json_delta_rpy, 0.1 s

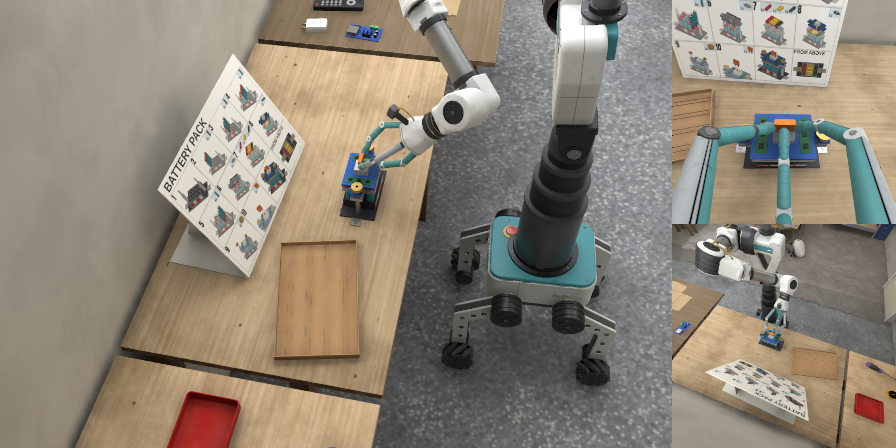R 467 189 913, 69 -8 -72, -42 -86 -31, 19, tips 0 -20 198, 19 12 199, 5 -3 194. Base. Camera 269 1323 2176, 15 -60 -79, -98 -17 -6

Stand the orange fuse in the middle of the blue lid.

{"arm": {"grip": 0.03, "index": {"index_x": -0.3, "index_y": -1.6, "index_z": -0.5}}}
